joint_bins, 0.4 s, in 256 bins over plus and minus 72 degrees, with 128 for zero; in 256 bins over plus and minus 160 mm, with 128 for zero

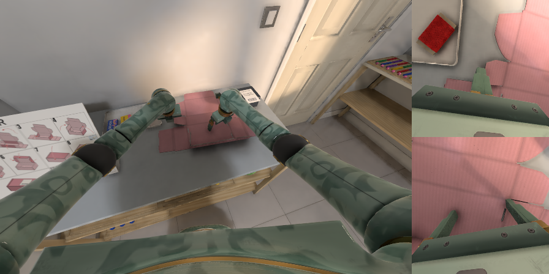R joints 57 6 -43 52 62 -89 21, 625 -110 797, 23 14 -96, 53 -85 0, 110. L joints 59 9 -51 57 51 -87 70, 653 137 824, 41 6 -91, 14 -99 0, 0. Torso joints 330. Base. Camera 139 -5 1356, 58 -4 -81, -8 -100 0

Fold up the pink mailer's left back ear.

128 128 128 128 128 128 128 255 126 129 127 123 125 137 123 0 128 128 128 128
